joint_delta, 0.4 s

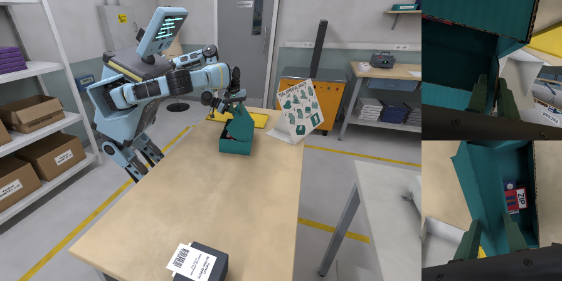R joints 134 8 -104 74 -81 79 -26, 597 -13 186, 20 1 -98, -98 1 -20, 34. L joints 139 20 -137 121 -163 76 132, 584 122 128, 92 -1 -38, 0 100 -1, 16. Torso joints 393. Base. Camera 705 -1071 650, -20 83 -51, 97 22 -2

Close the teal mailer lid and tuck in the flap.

R511519474591433450577499 L535599533642522533465504 T501 B500500500
